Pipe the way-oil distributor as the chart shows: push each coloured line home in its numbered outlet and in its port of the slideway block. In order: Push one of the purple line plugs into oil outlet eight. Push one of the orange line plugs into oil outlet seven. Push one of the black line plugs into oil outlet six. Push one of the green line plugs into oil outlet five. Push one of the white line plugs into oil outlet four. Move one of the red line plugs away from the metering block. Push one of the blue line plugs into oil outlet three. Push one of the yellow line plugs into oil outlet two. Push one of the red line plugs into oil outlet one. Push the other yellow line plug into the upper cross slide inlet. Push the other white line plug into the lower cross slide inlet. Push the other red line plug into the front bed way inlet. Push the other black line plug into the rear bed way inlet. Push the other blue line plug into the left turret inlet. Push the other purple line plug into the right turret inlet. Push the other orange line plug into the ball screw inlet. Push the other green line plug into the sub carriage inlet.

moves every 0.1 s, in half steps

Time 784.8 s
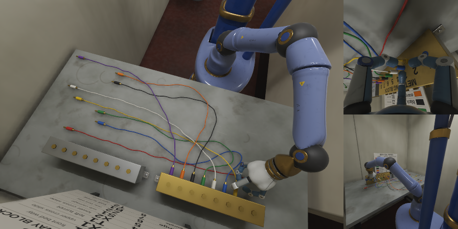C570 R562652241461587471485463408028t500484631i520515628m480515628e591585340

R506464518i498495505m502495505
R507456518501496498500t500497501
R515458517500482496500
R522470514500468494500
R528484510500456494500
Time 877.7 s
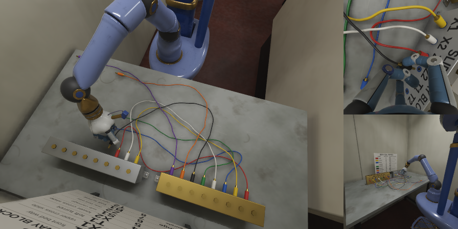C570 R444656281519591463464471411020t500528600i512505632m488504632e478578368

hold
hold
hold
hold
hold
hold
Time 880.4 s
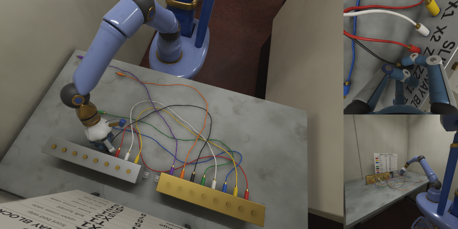C570 R441657273516588454462463415020t500528600i513503631m488502631e476581366

Ri508511506m492510506
Ri506508505m494508505
Rt500500498i499501503m501502503
Ri495497502m505498502
Rm505497502
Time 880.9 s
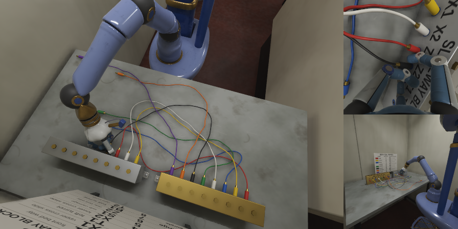C570 R441657273516588454462463415032t500528599i519511638m481511637e476581365

Ri496497502m504497502
Ri498499502m501499502
Rt500500501i500500503m500500503
Ri501501503m499501503
Rt500500502i502501503m498501503
R500498504t500501503i504503505m496502505
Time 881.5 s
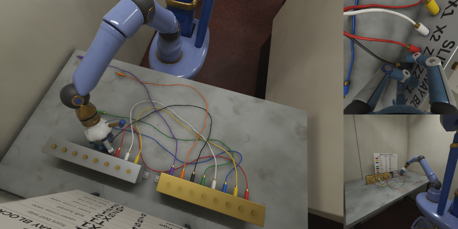C570 R441657273516588455462463415029t500528600i517510643m483510642e476581366

R504490521i504503504m496503504
R507482535499498502500
R505484530m498501501
R502492516
R500498504m499500501
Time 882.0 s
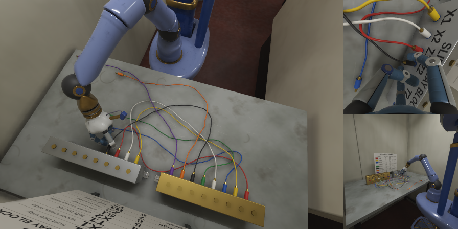C570 R442654278516587454463462415036t500529602i521512646m479512646e478576371

R501498503
hold
hold
Ri491494501m508495500
Ri486491495m516491494
Ri485491493m516491493
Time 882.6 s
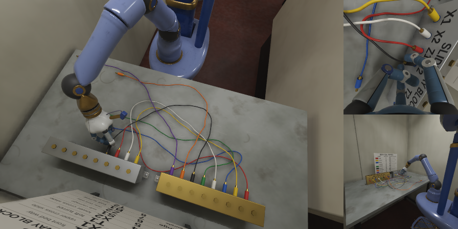C570 R442654279516588454463462415022t500529602i512507645m488507645e478576371

Ri483490490m516491491
Ri486492492m514492492
Ri486493493m514493492
Ri485494491m515494491
Ri486494491
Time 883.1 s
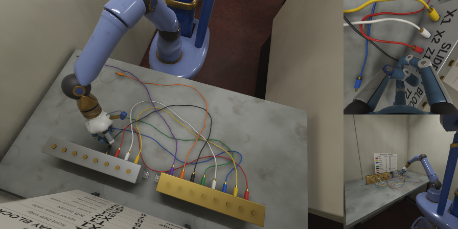C570 R442654278516588454463462415012t500529602i506500642m493501642e478576371

Rt500499499i488496493
Rt500499498i489497493
hold
Ri489497493
hold
R498500495t500500501m515495491
R496500488
R494500482t500501502i485497491
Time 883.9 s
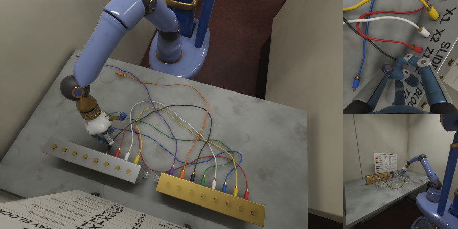C570 R441654277516588455463463415013t500528601i507496641m494496641e477577370

R495500481i481499489m513499492
R494500478i482502490m513501493
R494500478t500500499i483505492m512504495
R493500475t500499498i485507494m512506496
R493502475i486509495m511508498
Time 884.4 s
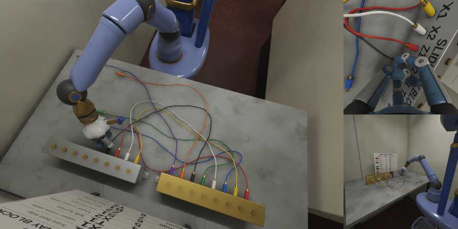C570 R441654274516588455463463415019t500528602i506490638m493491639e476580367

R494502478
R493502480
R495502481t500500501
hold
hold
R500502496t500475527i500514496m501513494
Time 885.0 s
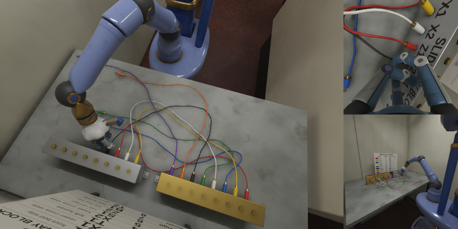C570 R440654273516588455463464415022t500528602i506486636m493487637e476581365

R503504508t500465529i507520495m494518493
R506502518t500463525i514524494m488523493
R506496522t500471511i514520495m485521492
R506488522i506508499m493510498
R505476515t500489502i501502502m499502502
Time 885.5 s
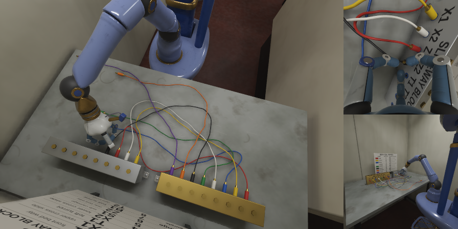C570 R442653277516587454462462415025t500485631i520511629m480512628e477577370

R504464517i498499503m503498504e514486513
R504458521500502500500t500497501m503498503
R500460526502516501500
R492468529505532504500m501499501
R483482530506542507500
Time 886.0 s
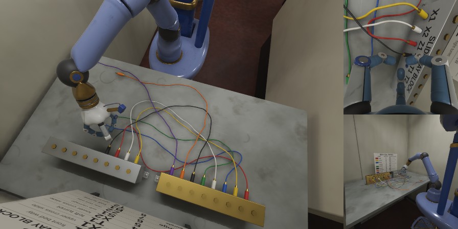C570 R441644283509588454453463420025t500480633i518510632m483511632e483571377

R478498527507548509500
R474508526507550509500
R475514524508552508500
R475518522510550508500
R476522520510550506500
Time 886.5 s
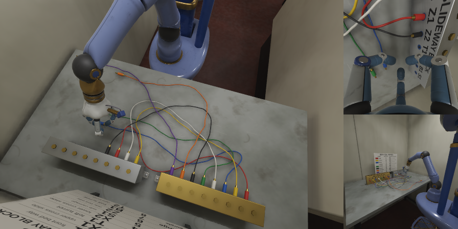C570 R435645290485590460426463443024t500480633i518510632m483510633e491569379

R474524520510552506500
R474526520511552505500
R478526517511550505500
R478526517511550505500
R479528515512548503500
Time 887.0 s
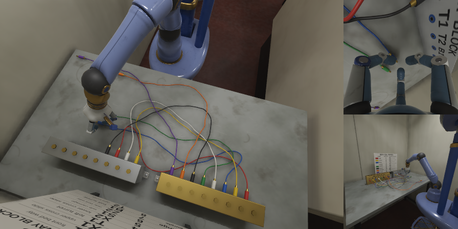C570 R427653297465592483409463483024t500480633i518510632m483510633e497574369

R479528513511546500500
R484526508508540501500
R488522508508532501500
R491520507506522500500
R491516507504514500500
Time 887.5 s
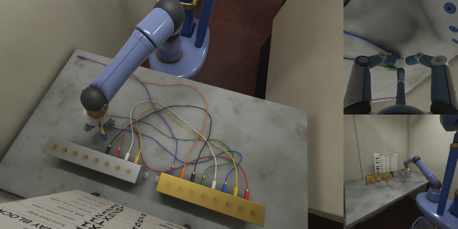C570 R423659300463593502408463510024t500480633i518510632m483510633e498583358

R496510505
hold
R500500500
hold
Rt500506503
Rt500512505
